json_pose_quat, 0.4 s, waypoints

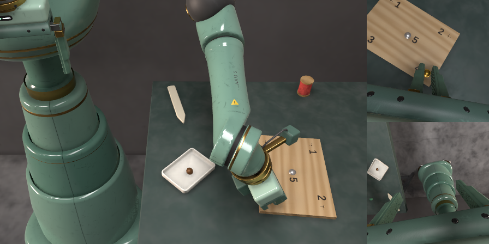R 282 47 287, 0 0 -100, 0 -100 0, 110. L 429 466 40, -8 50 -86, 99 10 -4, 15. Camera 824 217 671, -70 11 -71, 16 99 0
{"right": {"position": [0.282, 0.047, 0.287], "rotation": [0.000, 1.000, 0.001, 0.000], "gripper": 0.110}, "left": {"position": [0.429, 0.466, 0.040], "rotation": [0.205, -0.653, -0.711, -0.161], "gripper": 0.015}}

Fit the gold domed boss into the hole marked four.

{"left": {"position": [0.429, 0.464, 0.030], "rotation": [0.207, -0.655, -0.708, -0.164], "gripper": 0.010}}
